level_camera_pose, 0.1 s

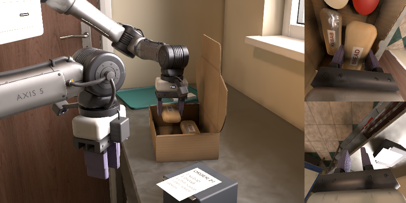R -93 303 567, 0 100 0, 40 0 92, 30. L 48 374 1052, -7 100 -1, -99 -7 -8, 53. Base. Camera 466, -1 31 95, 100 2 0
R477576392500600500540500592030 L512593513493600499401493492053 B500500500

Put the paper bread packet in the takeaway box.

L511603512493600499401493492050
